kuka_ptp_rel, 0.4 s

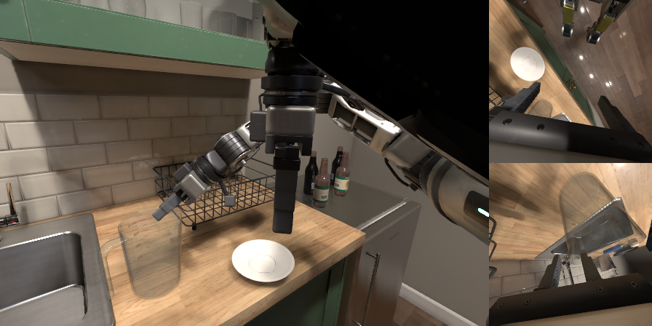R joints -52 141 39 102 -114 26 -107, 598 -194 140, 72 20 -67, -19 98 9, 36. L joints 119 8 -84 91 -60 98 -93, 339 -41 261, 0 0 -100, 0 100 0, 110. Torso joints 427. Camera 349 248 390, 14 -95 -27, -99 -15 2

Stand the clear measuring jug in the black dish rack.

R: PTP_REL {A1 -2.60, A2 1.82, A3 0.34, A4 -3.09, A5 -0.55, A6 -1.30, A7 0.49}
